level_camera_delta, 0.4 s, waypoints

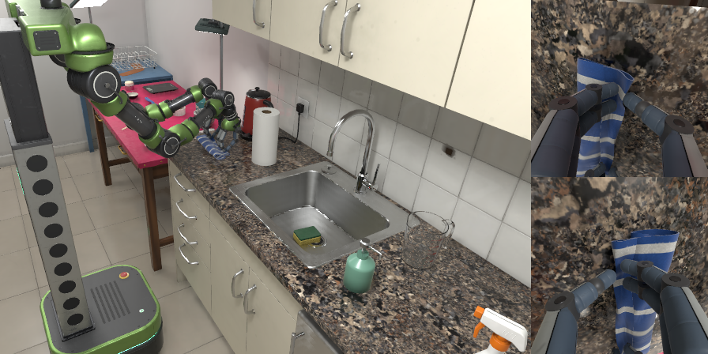R -140 837 1717, -20 97 -14, -80 -25 -54, 6, tips 0 -13 145, 12 10 146, -12 10 146. L -220 836 1853, -20 97 -14, 80 24 54, 6, tips 0 13 145, 12 -10 146, -12 -10 147. Base. Camera 1774, 2 50 87, 100 -5 0

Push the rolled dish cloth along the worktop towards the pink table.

R499489499504500494524t500489500i500513500m500512500 L499491499503500495523t500511500i500487500m500487500 B500500500
